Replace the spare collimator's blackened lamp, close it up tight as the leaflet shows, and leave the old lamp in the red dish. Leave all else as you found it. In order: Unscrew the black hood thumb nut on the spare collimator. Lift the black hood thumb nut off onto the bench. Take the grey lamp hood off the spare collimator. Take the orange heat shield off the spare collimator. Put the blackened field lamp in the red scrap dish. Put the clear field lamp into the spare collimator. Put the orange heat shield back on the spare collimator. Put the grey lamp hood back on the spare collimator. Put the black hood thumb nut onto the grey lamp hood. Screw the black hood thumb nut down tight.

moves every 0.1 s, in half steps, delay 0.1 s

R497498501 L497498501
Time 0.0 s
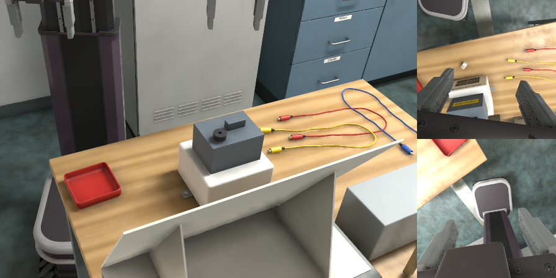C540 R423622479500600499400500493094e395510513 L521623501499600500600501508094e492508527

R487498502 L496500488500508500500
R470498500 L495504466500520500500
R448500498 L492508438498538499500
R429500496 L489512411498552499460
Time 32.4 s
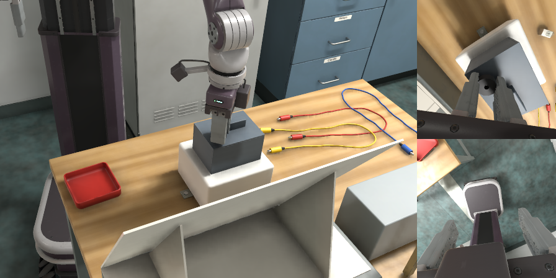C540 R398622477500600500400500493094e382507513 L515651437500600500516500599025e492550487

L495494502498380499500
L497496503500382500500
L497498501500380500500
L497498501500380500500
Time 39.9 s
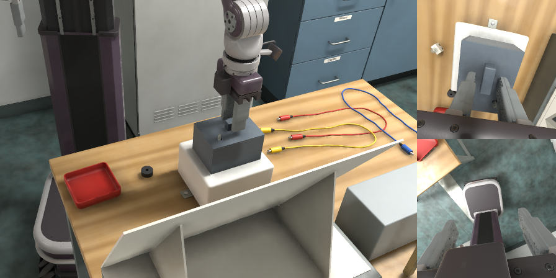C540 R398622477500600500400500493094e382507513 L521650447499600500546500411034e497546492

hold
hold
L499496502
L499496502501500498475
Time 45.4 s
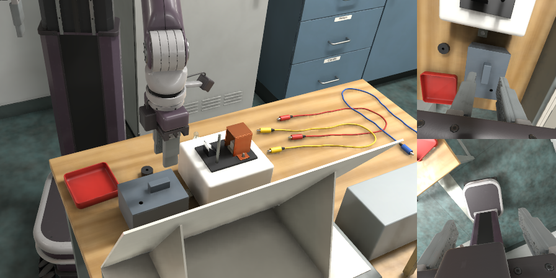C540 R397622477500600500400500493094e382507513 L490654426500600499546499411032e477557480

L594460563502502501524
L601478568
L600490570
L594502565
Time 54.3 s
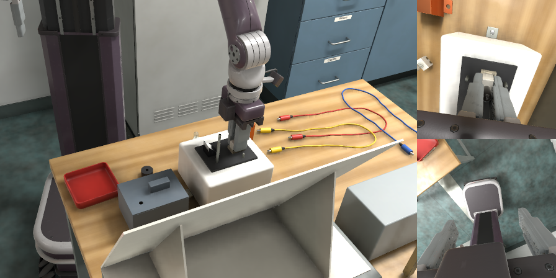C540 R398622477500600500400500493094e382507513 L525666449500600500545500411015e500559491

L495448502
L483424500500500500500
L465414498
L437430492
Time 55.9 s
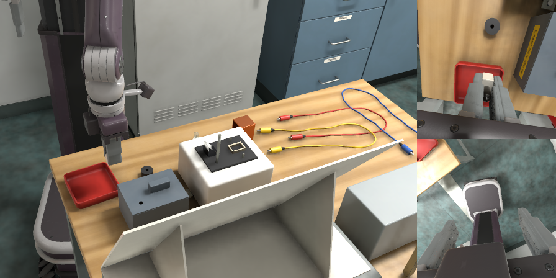C540 R398622477500600500400500493094e382507513 L457674441501600501545500411015e460558481

L446536496
L473518499
hold
L499500502
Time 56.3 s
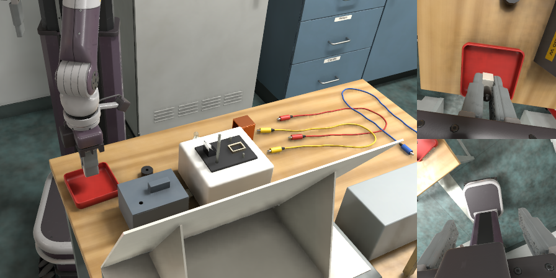C540 R397622477500600500400500493094e382507513 L447680439501600500545500411015e452566480

hold
hold
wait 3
L502498501
hold
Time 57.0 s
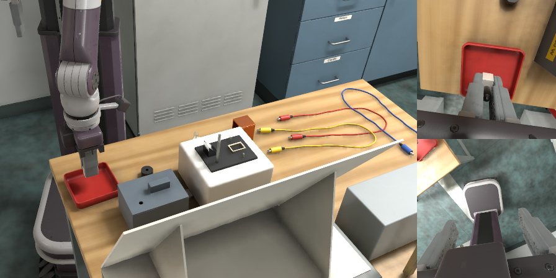C540 R397622477500600500400500493094e382507513 L447680440500600500545500411015e452566480

hold
hold
L499516502
L499532502
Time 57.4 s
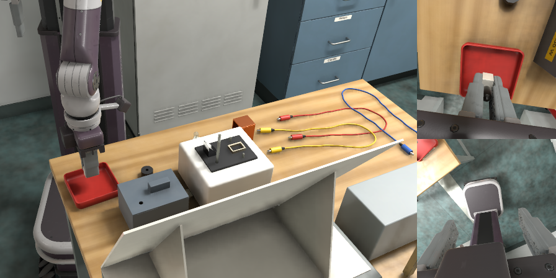C540 R397622477500600500400500493094e382507513 L448681439500600500545500411015e452566480

L499536502
L499530502497500501500
L499522502
L499516504
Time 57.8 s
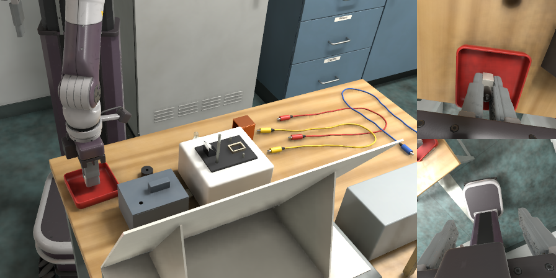C540 R398622477500600500400500493094e382507513 L448688439500600500545500411015e452573479

L499506502
L499504502500500500517
hold
hold
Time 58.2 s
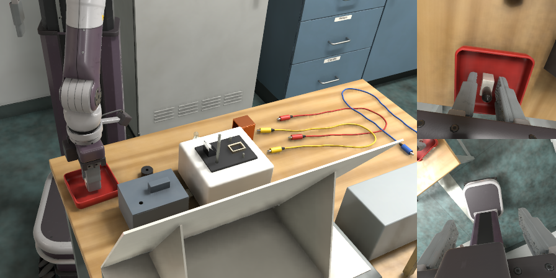C540 R397622477500600500400500493094e382507513 L447690439500600500545500411032e452575479

L499496502
hold
hold
hold
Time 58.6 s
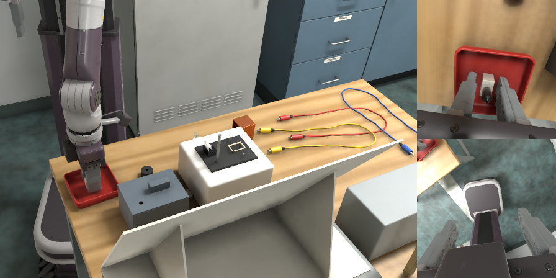C540 R397622477500600500400500493094e382507513 L447690439500600500545500411032e452575479

hold
L502474501
L501450503
L502438505
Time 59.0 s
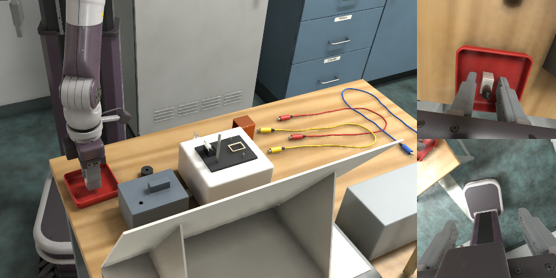C540 R398622477500600500400500493094e382507513 L448687439500600499545499411032e452574479

L511444510500496500500
L536460525500488500500
L563480544502478501500
L587490559502470501500
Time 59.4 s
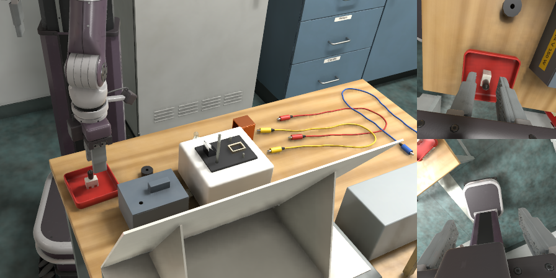C540 R397622477500600500400500493094e382507513 L452677443500600499550499414032e455562481

L603494569500466500503
L607494574501466498500
L607496576501466498500
L605496576503466499500
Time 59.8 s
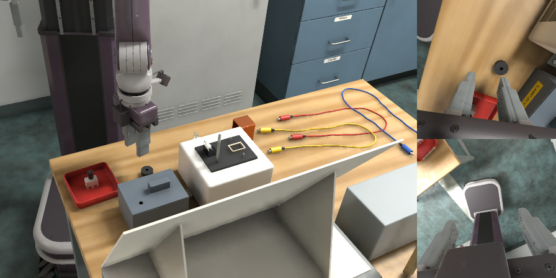C540 R398622477500600500400500493094e382507513 L474676456500600499569499428035e468555484

L605498574502464501500
L604500571501466498500
L599502569501468498500
L574506554501474498500
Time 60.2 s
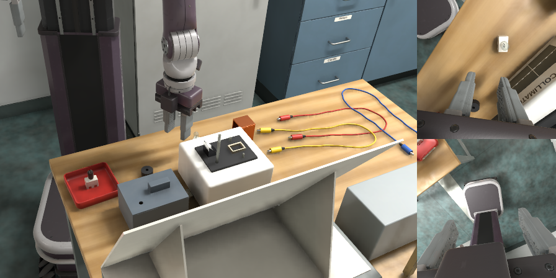C540 R398622477500600500400500493094e382507513 L495676471500600499585500447035e485552491

L550508537501482498500
L525506519501490498500
hold
hold
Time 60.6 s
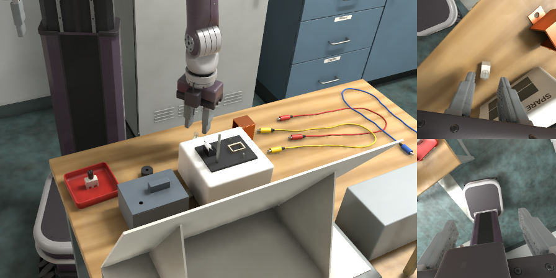C540 R398622477500600500400500493094e382507513 L504677477500600499590500457035e495553495

hold
hold
hold
L497516503500494500500
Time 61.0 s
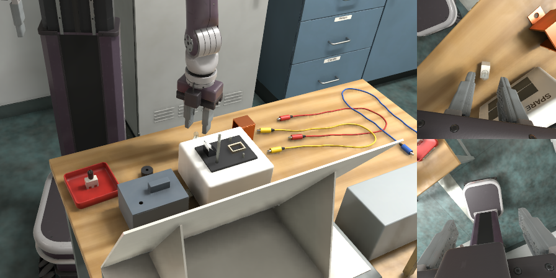C540 R398622477500600500400500493094e382507513 L504677477500600500590500457035e495553495

L495534502500490500500
L495546502500492500500
L496548501500496500500
L497542503
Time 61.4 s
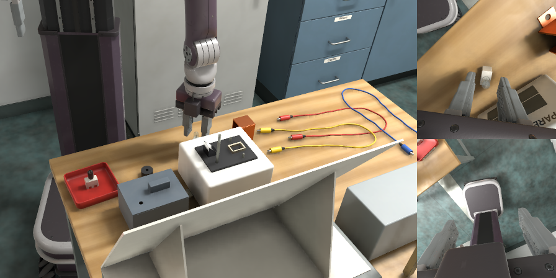C540 R398622477500600500400500493094e382507513 L504685477500600500592500462035e495559494

L499528502
L499512502
hold
L497498501
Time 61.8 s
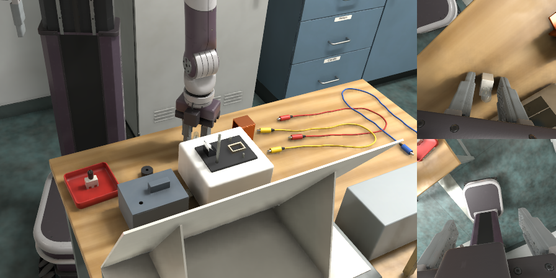C540 R398622477500600500400500493094e382507513 L504691477500600500593500462035e496565493

hold
L499498502500500500474
L499498502
hold
hold
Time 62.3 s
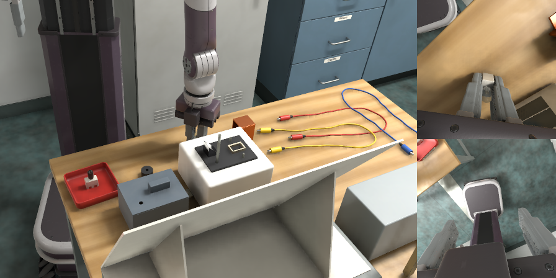C540 R398622477500600500400500493094e382507513 L504691477500600500593500462015e496566493

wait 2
L497498501500500500504
L497494501
L499478502500504500500
L500456500500510500500
L503426497500520500500
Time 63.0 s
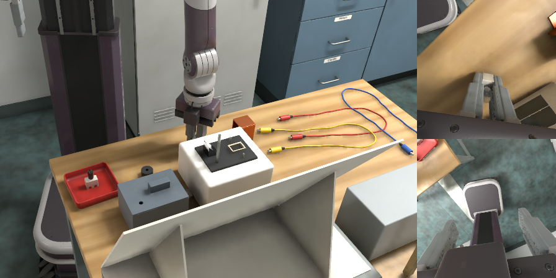C540 R398622477500600500400500493094e382507513 L504689477500600500592500461015e496564493

L508406490500532500500
L520400473500540500500
L533406456503544499500
L550428437503546499500
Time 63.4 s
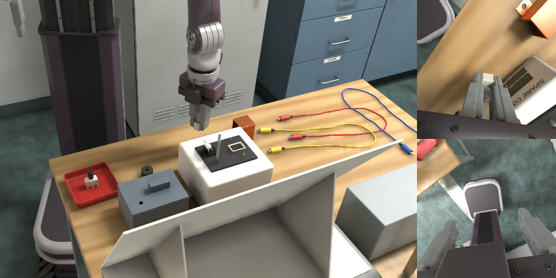C540 R398622477500600500400500493094e382507513 L506672474500600499582499443015e494549496

L562452420500546500500
L566476415500542500500
L564488421500540500500
L549498441499530497500
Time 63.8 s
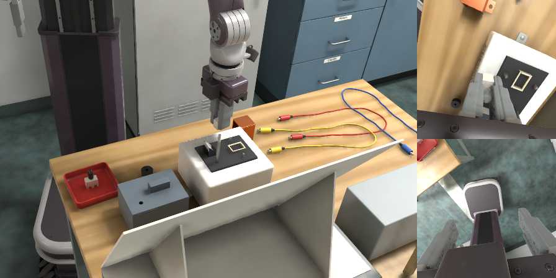C540 R398622477500600500400500493094e382507513 L518661459499600500560501420015e497548494

L531502460499522497500
L513502481
L504500495498504499500
hold
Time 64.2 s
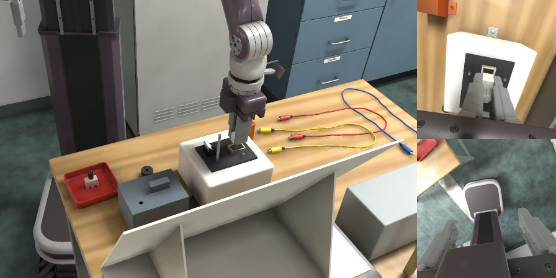C540 R398622477500600500400500493094e382507513 L525662449500600501546501411015e500555491

hold
hold
hold
L495496502
hold
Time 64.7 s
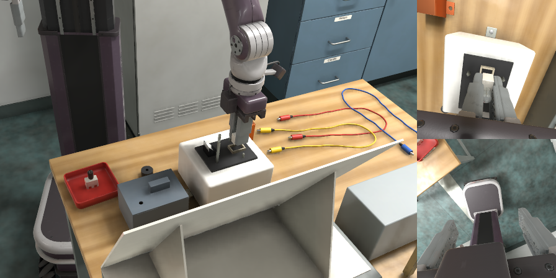C540 R398622477500600500400500493094e382507513 L526662449500600500545500411015e500555491

hold
hold
L499508502
L499516502
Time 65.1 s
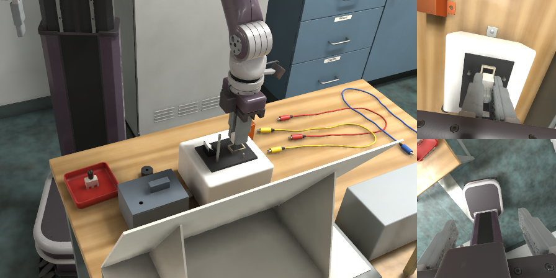C540 R398622477500600500400500493094e382507513 L525662449500600500545500411015e500555491

L499518502
L497514501
L497512501
L497510503
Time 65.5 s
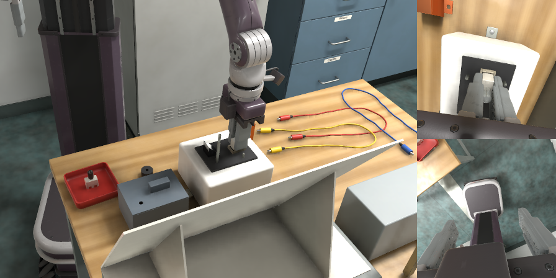C540 R398622477500600500400500493094e382507513 L525666449500600500545500411015e500558491

hold
hold
hold
hold
L499500502500500500512
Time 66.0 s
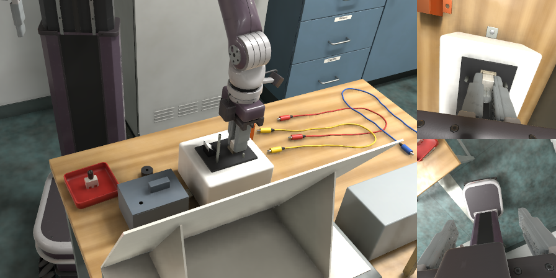C540 R398622477500600500400500493094e382507513 L525667449500600500545500411015e500559491

hold
hold
L497496501
L497484503
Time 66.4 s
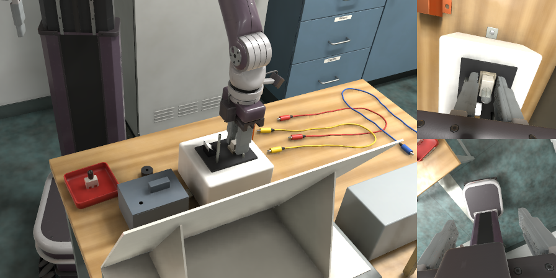C540 R398622477500600500400500493094e382507513 L526667449500600500545500411027e501560491

L497462503
L497446501
L499438504
L501450520
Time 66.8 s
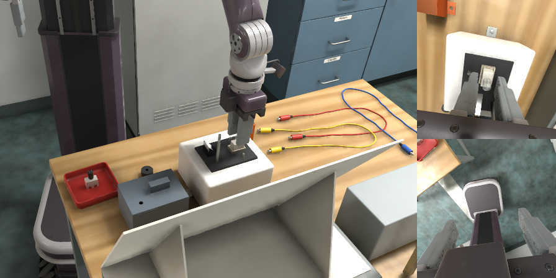C540 R398622477500600500400500493094e382507513 L525660449500600500545500411027e500554492

L507474545
L514498575
L518510600
L519520613500500500529
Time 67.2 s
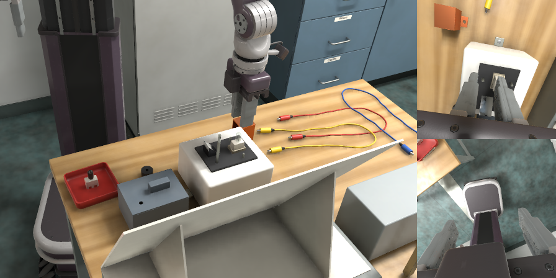C540 R398622477500600500400500493094e382507513 L528656460500600499545500411027e501546497

L520532616
L516548603
L514568581
L508572554503498499500
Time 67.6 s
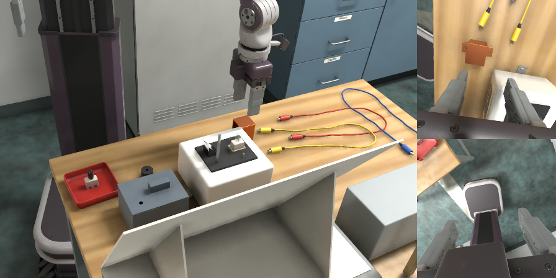C540 R398622477500600500400500493094e382507513 L532664482500600499546499411056e508544506

L503560527
L499538510
L498516506
hold
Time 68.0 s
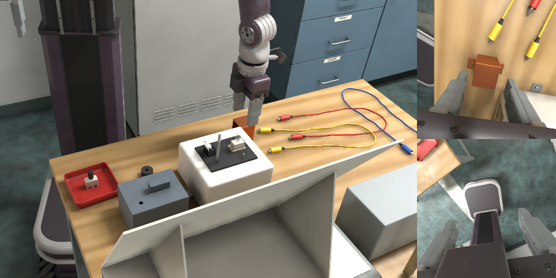C540 R398622477500600500400500493094e382507513 L533675487500600500546500411056e512554507

hold
hold
L497518501
L497536501
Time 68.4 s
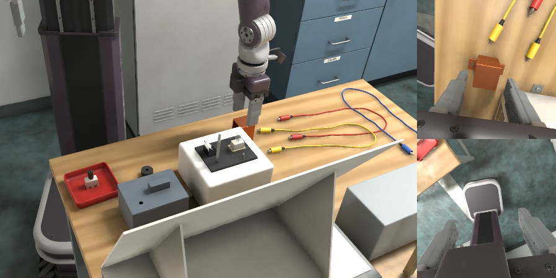C540 R398622477500600500400500493094e382507513 L533675487500600500546500411056e513554507

L497540501500502500500
L499532502
L499518504
L497504503
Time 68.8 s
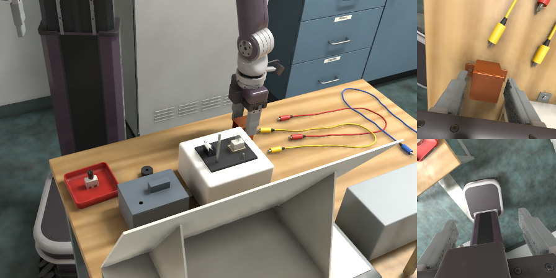C540 R398622477500600500400500493094e382507513 L533684487500600500545500411056e514561506

hold
hold
hold
L499498502500500500479
hold
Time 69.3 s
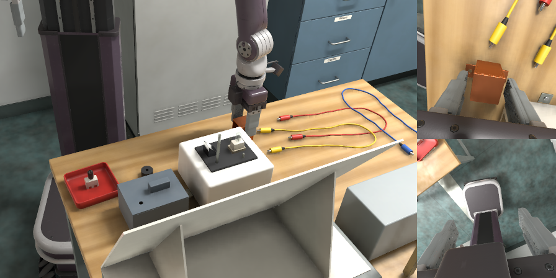C540 R398622477500600500400500493094e382507513 L533684487500600500545500411056e514562506

hold
hold
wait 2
L497478501
L497456501
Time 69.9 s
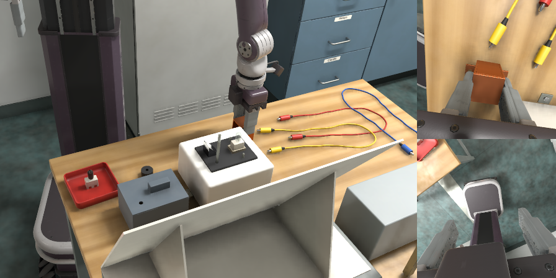C540 R398622477500600500400500493094e382507513 L533684487500600500545500411040e514562506

L497428497
L496408492
L494396481
L492394469
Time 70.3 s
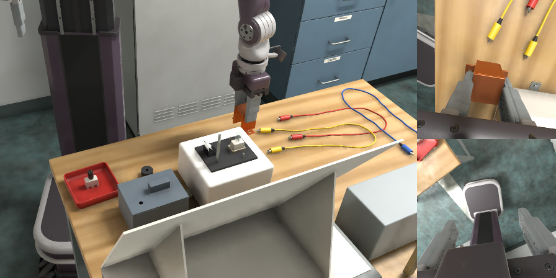C540 R398622477500600500400500493094e382507513 L533671486501600500546499411040e511550507

L487404448
L483416428
L482438409
L479460399
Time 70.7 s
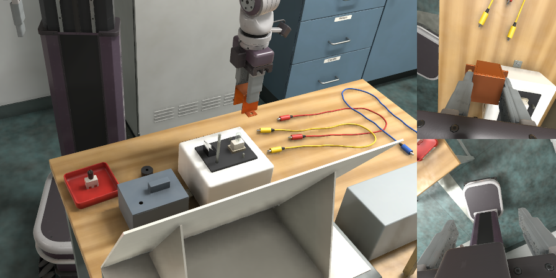C540 R398622477500600500400500493094e382507513 L531651476500600500546500411040e504537506

L479476399
L480484406
L483494428
L487500453
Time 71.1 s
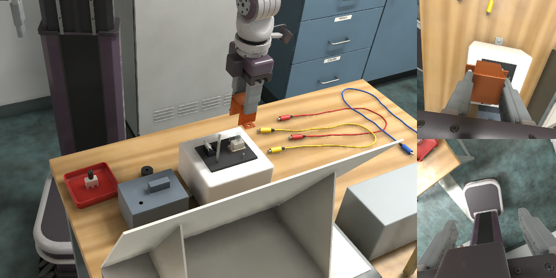C540 R398622477500600500400500493094e382507513 L527646456500600501545501411040e499540498

L493500478
hold
L497498501498500499500
L497498501
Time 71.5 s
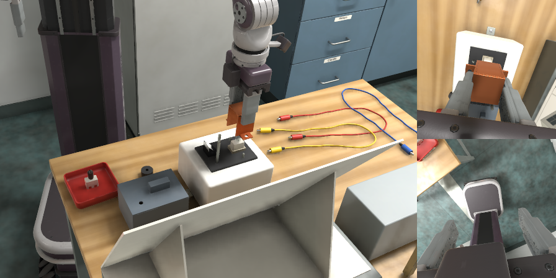C540 R398622477500600500400500493094e382507513 L525646449500600500545500411040e498543494

L497500501
L497518501
L497540501
L497548501
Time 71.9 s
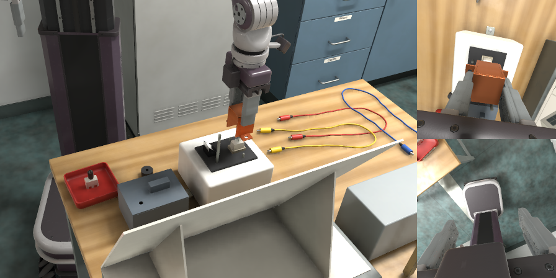C540 R398622477500600500400500493094e382507513 L525648449500600500545500411040e498545494

L499544502
L499532502
L497522503
L497516503
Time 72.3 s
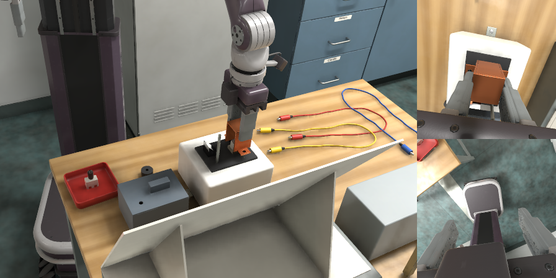C540 R398622477500600500400500493094e382507513 L526657449500600500545500411040e500552492

L497514501
hold
hold
hold
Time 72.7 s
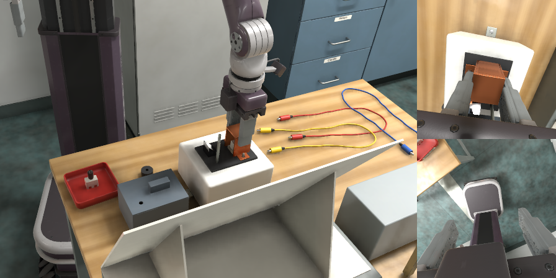C540 R398622477500600500400500493094e382507513 L525660449500600500545500411040e500554492

L497502501500500500514
hold
hold
hold
L499482504
